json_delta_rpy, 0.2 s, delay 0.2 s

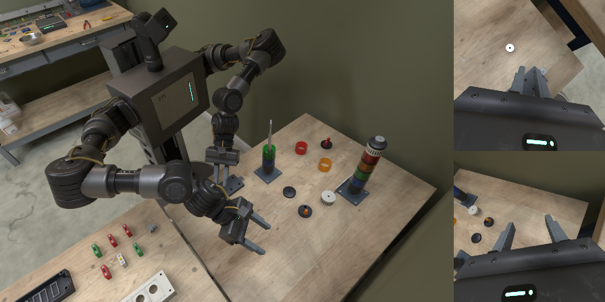R 722 -244 188, 68 28 -68, 38 -93 0, 62. L 472 -140 121, 23 -50 -83, -91 -42 0, 20. Base. Camera 880 -498 862, -48 48 -73, 76 64 -8

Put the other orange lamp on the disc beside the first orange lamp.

{"left": {"position": {"x": -18.6, "y": -1.5, "z": -17.1}}}
